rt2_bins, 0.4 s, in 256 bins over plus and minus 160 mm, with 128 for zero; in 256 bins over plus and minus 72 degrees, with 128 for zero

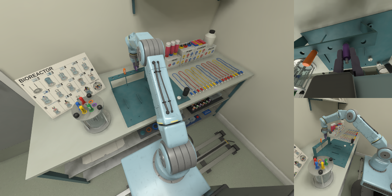R 711 -100 174, 1 0 -100, 0 -100 0, 16. Base. Camera 8 151 710, 56 -28 -78, -45 -90 0

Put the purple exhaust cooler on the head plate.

0 128 128 133 128 128 128 255 128 128 128
